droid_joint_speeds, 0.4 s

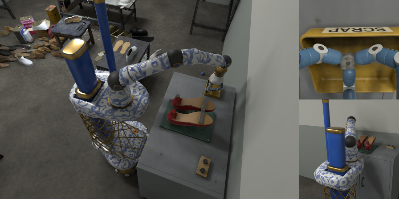R joints -24 59 13 53 -12 69 -24, 597 305 20, -1 0 -100, 52 85 -1, 18, tips 0 -19 132, 14 8 132, -14 8 132. Torso joints 552. Base. Camera 452 -600 986, -19 56 -81, 94 34 2

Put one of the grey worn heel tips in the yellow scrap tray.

[0.00, 0.00, 0.00, 0.00, 0.00, -0.01, 0.00, 0.84, 0.000, -0.026, 0.012, 0.038, 0.020, 0.025, -0.034, 0.017, 0.020, 0.000, 0.000, 0.000, 0.000]
